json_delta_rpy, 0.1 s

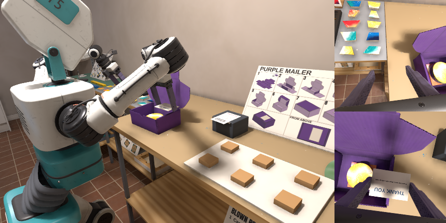R 490 -72 125, 24 0 -97, 2 -100 1, 99. L 494 287 160, 49 -14 -86, 2 -98 18, 84. Base. Camera -133 -814 460, 60 72 -35, 74 -66 -8

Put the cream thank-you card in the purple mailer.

{"right": {"position": {"x": 1.2, "y": 28.5, "z": -1.0}, "grip": 0.75}}
